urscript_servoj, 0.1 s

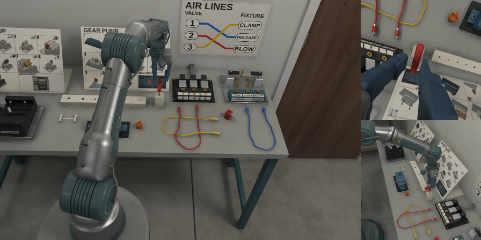R joints -3 47 69 0 64 -14, 708 33 1012, -1 -1 -100, -30 95 0, 30. Torso joints 214. Camera -329 -312 1928, 66 14 -73, 27 -96 6
servoj([-0.0502, 0.8120, 1.2098, -0.0056, 1.1226, -0.2501])
rq_move(171)
set_torso([0.214])

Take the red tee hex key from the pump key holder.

servoj([-0.0506, 0.8123, 1.2166, -0.0066, 1.1139, -0.2527])
